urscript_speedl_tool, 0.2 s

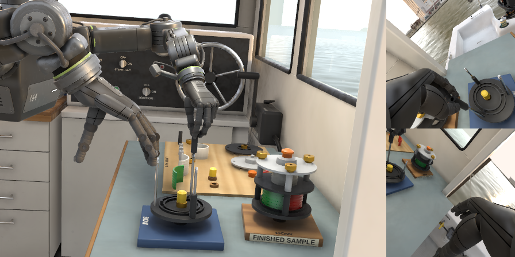R -97 198 643, 0 100 1, 97 0 23, 81, tips 13 -10 103, 18 89 104, 3 90 105, -11 90 102, -24 88 86. L 23 250 1037, 0 100 -4, -54 3 84, 7, tips 12 -29 104, 21 -48 106, 6 -48 105, -9 -36 48, -18 -34 44. Base. Camera 467, 2 23 97, 100 -7 0

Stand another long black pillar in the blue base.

speedl(in_tool([0.000, 0.000, 0.000, 0.00, 0.00, 0.00]), a=5) # right
rq_move(0) # right
set_thumb([0.000, 0.000, 0.000]) # right
set_index([0.000, 0.000, 0.000]) # right
set_middle([0.000, 0.000, 0.000]) # right
set_ring([0.000, 0.000, 0.000]) # right
set_little([0.000, 0.000, 0.000]) # right
speedl(in_tool([0.000, 0.001, 0.028, 0.01, 0.00, 0.21]), a=5) # left
rq_move(255) # left
set_thumb([0.000, 0.000, 0.000]) # left
set_index([0.000, 0.000, 0.000]) # left
set_middle([0.000, 0.000, 0.000]) # left
set_ring([0.000, 0.000, 0.000]) # left
set_little([0.000, 0.000, 0.000]) # left
set_base([0.000, 0.000, 0.00])
